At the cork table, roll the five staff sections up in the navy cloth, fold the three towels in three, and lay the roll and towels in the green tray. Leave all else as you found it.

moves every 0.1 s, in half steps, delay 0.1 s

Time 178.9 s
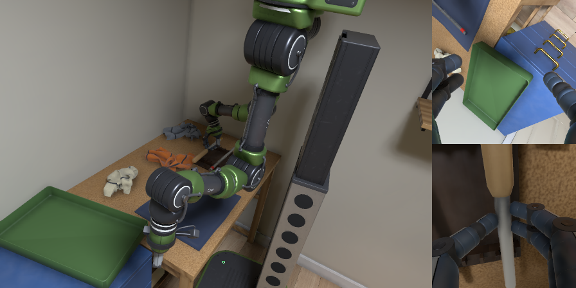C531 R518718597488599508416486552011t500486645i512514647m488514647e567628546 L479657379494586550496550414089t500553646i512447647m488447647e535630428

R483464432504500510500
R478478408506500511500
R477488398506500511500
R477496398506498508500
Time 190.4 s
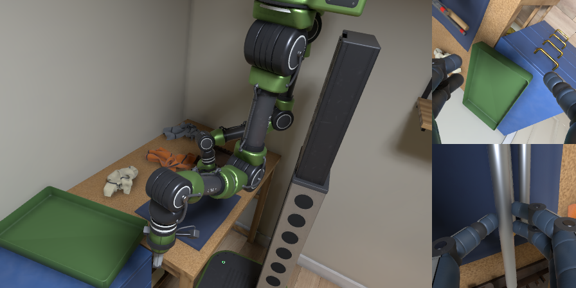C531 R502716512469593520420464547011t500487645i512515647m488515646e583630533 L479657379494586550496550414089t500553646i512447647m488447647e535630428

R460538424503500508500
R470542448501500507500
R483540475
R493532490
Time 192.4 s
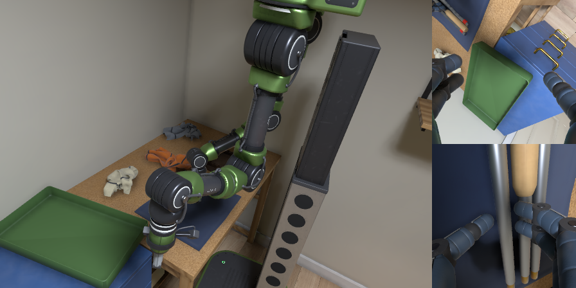C531 R493726497464591522422458546023t500479645i512519646m488519646e568629526 L479657379494586550496550414089t500553646i512447647m488447647e535630428

Rt500498501
hold
Rt500499501
hold
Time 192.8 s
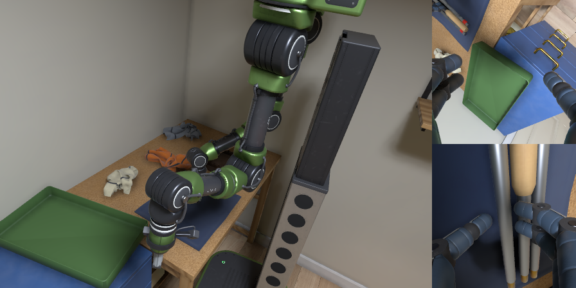C531 R493726497464591522422458546024t500478646i512519646m488519646e569629527 L479657379494586550496550414089t500553646i512447647m488447647e535630428

Rt500500501
Rt500501500
hold
hold
hold
Rt500500499
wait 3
R504488504t500497500i500503500m500503500
R507478507
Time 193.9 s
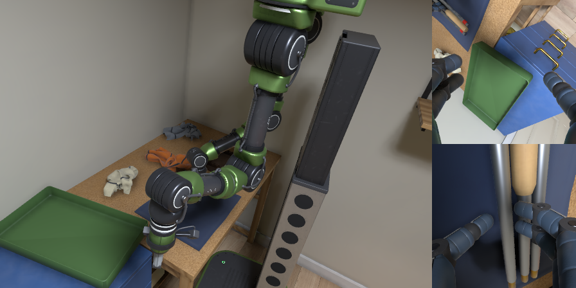C531 R493726497464591522422458546023t500479645i512519646m488519646e569629527 L479657379494586550496550414089t500553646i512447647m488447647e535630428

R513466515
R521460524499500499500
R531462539497500494500
R541468555494500492500
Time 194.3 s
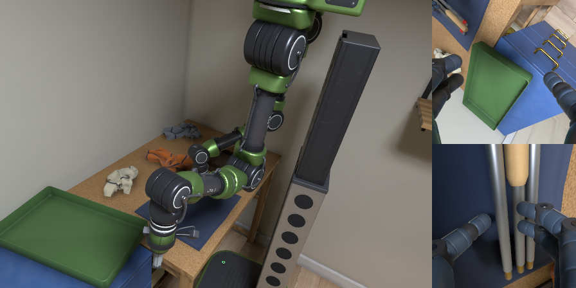C531 R494721499464591521422458546028t500477645i512522646m488522646e573630529 L479657379494586551496550414089t500553646i512447647m488447647e535630428

R547474572493500490500
R553478583493502487500
R558480592493502487500
R564484597494502489500
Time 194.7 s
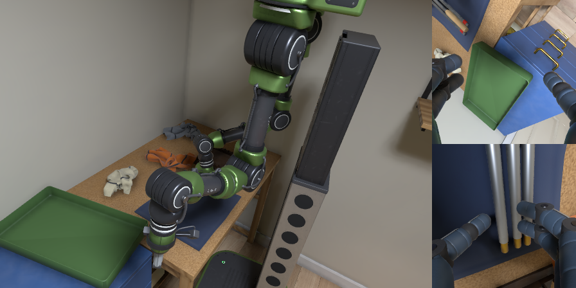C531 R502716510470594518419465548028t500477645i512522646m488522646e583630533 L479657379494586551496550414089t500553646i512447647m488447647e535630428

R567486603494500489500
R570490603494500489500
R570492600494500489500
R570494597496502487500
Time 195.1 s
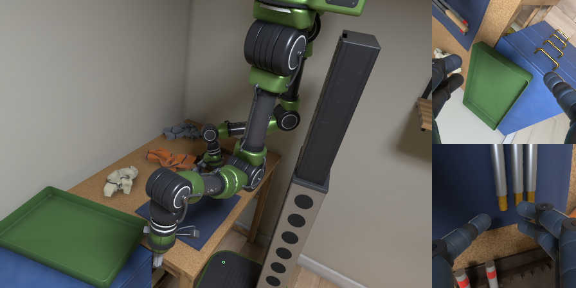C531 R515714529478597513417474550028t500477645i512522646m488522646e596629532 L479657379494586551496550414089t500553646i512447647m488447647e535630428

R571496593496502487500
R573498586497502489500
R581500580496500490500
R589502577497500492500
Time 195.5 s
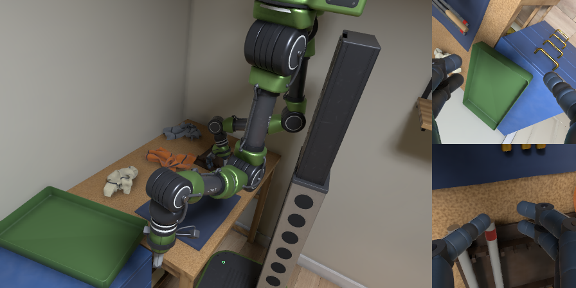C531 R525713543483598509416481551028t500477645i512522646m488522646e600628528 L479657379494586550496550414089t500553646i512447647m488447647e535630428

R599502573496500490500
R602504570499502490500
R601504566499502490500
R595506563499500490500
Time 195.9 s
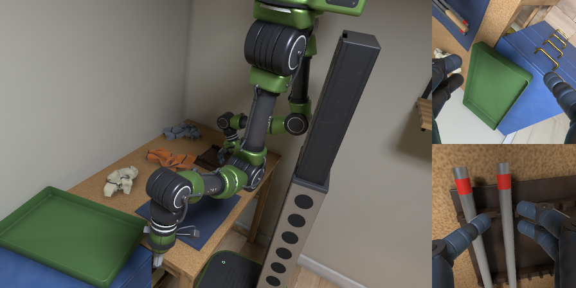C531 R543713557489599506416487552028t500477645i512522646m488522646e602627517 L479657379494586550496550414089t500553646i512447647m488447647e535630428

R587508558497500489500
R574514553497500489500
R554526548497500492500
R537538539499500493500
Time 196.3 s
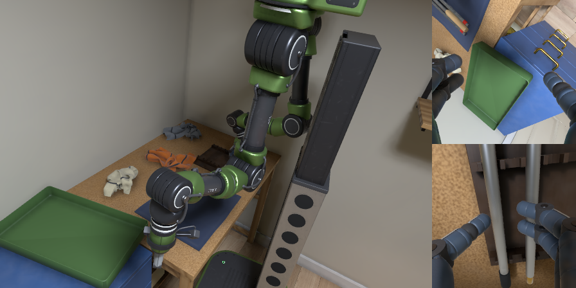C531 R556714565493600503415493553028t500477645i512522646m488522646e599627513 L479657379494586551496550414089t500553646i512447647m488447647e535630428

R523542528
R513536518
R507522510500500497500
hold
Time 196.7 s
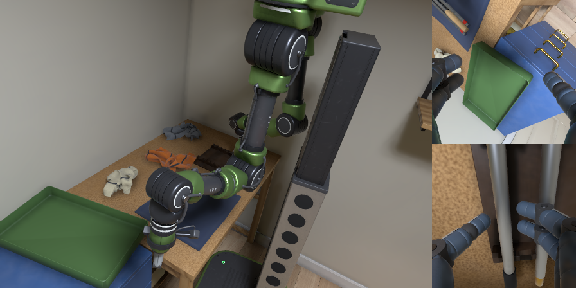C531 R561721571496600502415496553028t500477645i512522646m488522646e593628515 L479657379494586550496550414089t500553646i512447647m488447647e535630428

hold
R501500499
hold
hold
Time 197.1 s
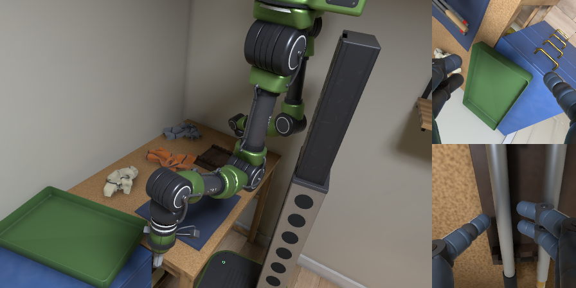C531 R561722571497600502415496553028t500477645i512522646m488522646e593628516 L479657379494586550496550414089t500553646i512447647m488447647e535630428

hold
Rt500503500i500496500m500496500
Rt500504500i500495500
Rt500504500m500495500
Rt500504500i500495500m500495500
